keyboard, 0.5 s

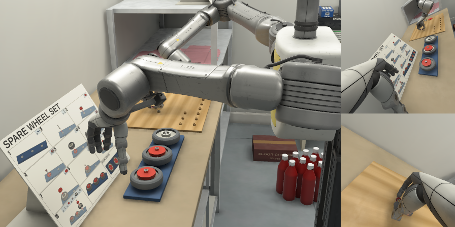R -99 673 1577, -5 100 -4, -92 -3 39, 6, tips 17 35 122, 18 66 124, 7 48 72, -11 44 64. L -149 476 831, 0 100 0, 55 0 -83, 104, tips 9 10 133, 25 -112 135, 6 -113 135, -11 -113 131. Base. Camera 708, -1 41 91, 100 4 0

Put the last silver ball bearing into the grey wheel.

R> d17 f1 s81 k1 q4 j1 x6
